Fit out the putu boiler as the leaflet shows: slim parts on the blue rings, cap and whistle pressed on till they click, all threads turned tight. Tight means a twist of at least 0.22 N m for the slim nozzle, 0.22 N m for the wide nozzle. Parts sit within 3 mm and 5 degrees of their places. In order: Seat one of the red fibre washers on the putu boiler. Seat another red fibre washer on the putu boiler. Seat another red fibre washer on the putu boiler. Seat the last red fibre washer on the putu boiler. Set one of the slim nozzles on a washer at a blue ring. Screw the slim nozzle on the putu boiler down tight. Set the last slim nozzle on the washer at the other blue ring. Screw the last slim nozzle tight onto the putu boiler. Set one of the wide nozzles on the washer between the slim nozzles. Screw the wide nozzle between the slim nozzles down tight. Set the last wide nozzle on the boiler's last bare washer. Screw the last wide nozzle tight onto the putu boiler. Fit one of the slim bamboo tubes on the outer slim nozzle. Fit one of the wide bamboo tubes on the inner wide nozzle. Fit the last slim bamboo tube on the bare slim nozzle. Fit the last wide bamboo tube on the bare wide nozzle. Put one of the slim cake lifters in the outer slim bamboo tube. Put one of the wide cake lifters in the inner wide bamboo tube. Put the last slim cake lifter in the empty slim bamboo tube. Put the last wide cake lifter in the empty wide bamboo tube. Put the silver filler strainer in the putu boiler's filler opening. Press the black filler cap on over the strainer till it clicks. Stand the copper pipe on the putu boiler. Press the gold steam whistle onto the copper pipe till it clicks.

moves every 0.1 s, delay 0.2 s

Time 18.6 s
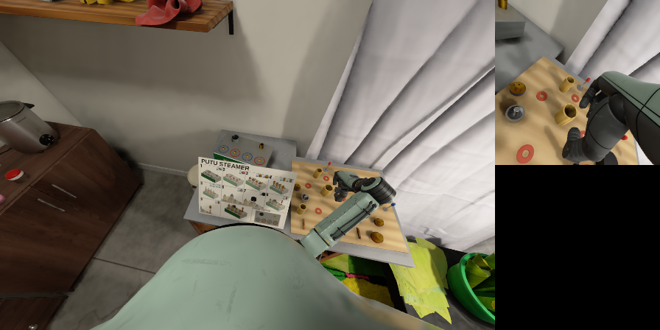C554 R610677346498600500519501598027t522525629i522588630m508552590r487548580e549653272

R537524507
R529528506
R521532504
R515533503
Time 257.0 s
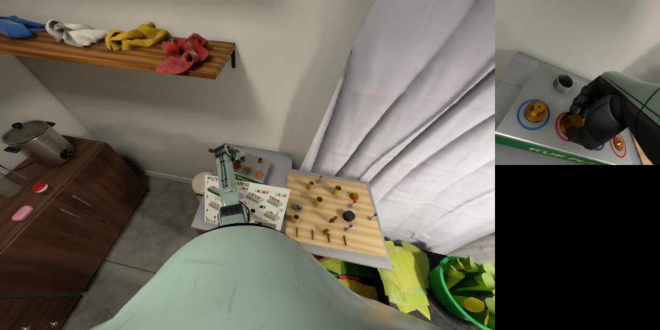C553 R484713412499600501560500580025t518534648i531576650m508579649r487550569e495649301

R501503500499526500500
R501502500499519499500
R501502500499509499500
Rt505515496r500501499
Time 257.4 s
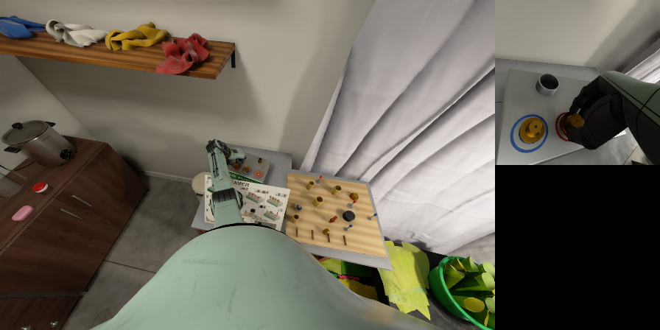C553 R484713412500600501588500548025t518533648i531576650m508579649r487551568e487638313

R501502499
hold
Rt502507499i499496499m500497499
R501502500499499501500t499500500i500499500m500499500r500499501
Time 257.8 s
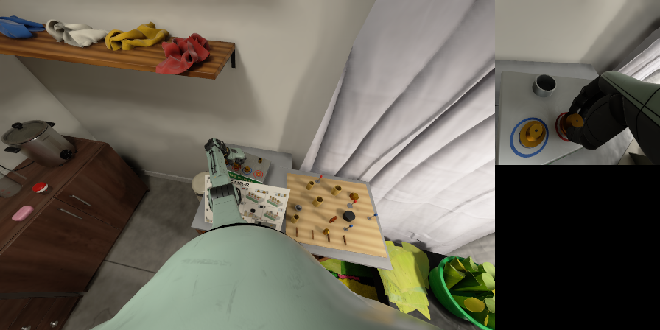C553 R483713412500600501589499546025t518534648i531576650m508579649r487552567e487637314

R501502500499498501500t499499500i500501500m500501500
R501503499500497500500t500499500
R501503499500495500500t500499500i500501500m500501500
R501502499499491500500t500499500i500502500m500501500
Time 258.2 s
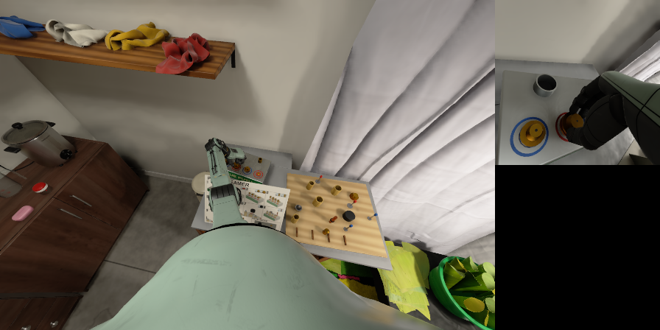C553 R483713412500600501588500548028t517532649i531577650m508580649r487551568e487638313

R501502499499483500500t500495500i500506500m500505500
R501503499500474500500t501494500i500510500m500509500r500498505
R502502499500469501500t501496500i500511500r500497507
R502501499500468501500t502498500i500505500m500503501r500497508
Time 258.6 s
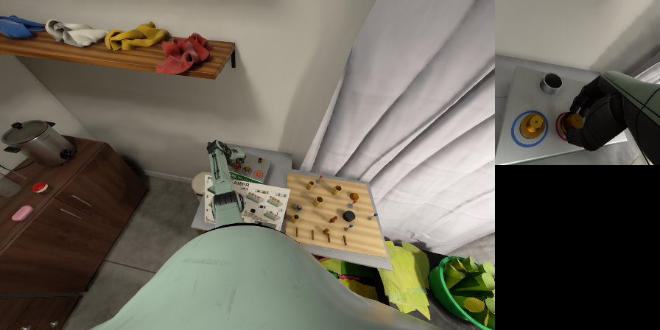C554 R483714412500600500573500569037t518528649i531582650m508585649r487551569e491645306

R502501500500469500500t501500500i499500500m500498501r500499506
R502501500500471500500i500498500r500500504
R502501500500472501500r500501503
R502502500500472501500
